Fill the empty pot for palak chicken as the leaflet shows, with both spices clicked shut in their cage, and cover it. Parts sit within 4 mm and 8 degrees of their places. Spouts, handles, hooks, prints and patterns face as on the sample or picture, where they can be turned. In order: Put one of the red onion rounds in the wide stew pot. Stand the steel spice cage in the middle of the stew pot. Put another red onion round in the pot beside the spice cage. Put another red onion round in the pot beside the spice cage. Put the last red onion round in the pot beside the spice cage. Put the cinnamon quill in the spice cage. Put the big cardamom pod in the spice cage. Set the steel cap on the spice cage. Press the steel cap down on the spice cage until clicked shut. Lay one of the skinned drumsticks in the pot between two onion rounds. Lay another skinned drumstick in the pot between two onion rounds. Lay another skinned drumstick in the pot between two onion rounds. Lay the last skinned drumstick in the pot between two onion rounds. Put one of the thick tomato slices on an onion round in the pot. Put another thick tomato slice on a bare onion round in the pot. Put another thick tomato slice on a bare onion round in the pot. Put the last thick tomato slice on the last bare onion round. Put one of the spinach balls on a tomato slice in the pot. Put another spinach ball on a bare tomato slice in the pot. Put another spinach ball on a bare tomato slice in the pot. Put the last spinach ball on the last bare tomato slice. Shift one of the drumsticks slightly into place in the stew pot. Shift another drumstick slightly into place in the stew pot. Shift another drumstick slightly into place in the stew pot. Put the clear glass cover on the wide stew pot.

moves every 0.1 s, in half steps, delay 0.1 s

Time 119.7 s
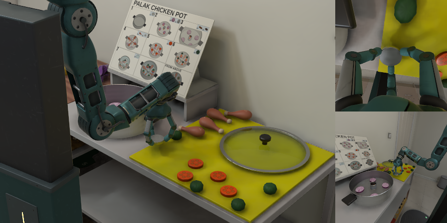C527 R494730652500600500549500413049t500466652i528516651m471516651e450689599

R463440557500476500500
R454458572500474500500
R447478580500472500500
R444488581499470502500
R444490581501472503500
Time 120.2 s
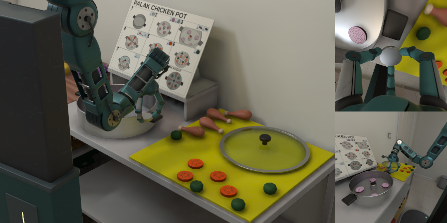C527 R482718669501600500568499427049t500466652i528516651m471516651e455686608

R444492581502474501500
R443494582502476501500
R443498582502478501500
R445500583502478501500
R447498580502480501500
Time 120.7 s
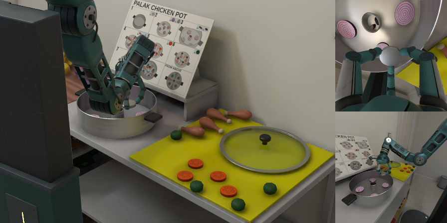C527 R466716692500600500584500445049t500466652i528516651m471516651e456681624

R450498575502484501500
R460500558502488501500
R474498538502492501500t500515495i483489493m518488493
R488498516i483489493m518488493
R496500502i483489493m518488493
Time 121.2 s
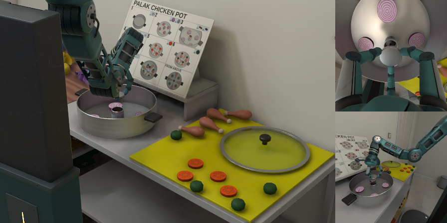C527 R456716708500600500590500456049t500467652i528516651m471516651e454674638

Ri483489493m518488492
Ri483489493m518488492
Ri483489493m518488492
Ri483489493m518488492
Rm518488493
Rm518488493
R500502500t500518493i479487491m522486490
R502514501t500525490i471482485m530481484
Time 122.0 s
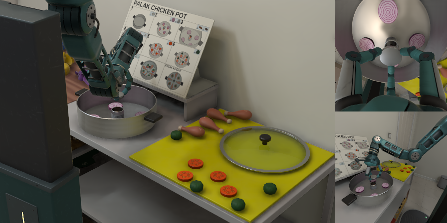C527 R455716708499600500590501456049t500467652i528516651m471517651e454674638

R502530501t500526489i470482484m531480483
R500546500i470482483m531480482
R500554500i471482484m531480482
R501544498501498498500i471482484m531480482
R501530498i471482484m531480482
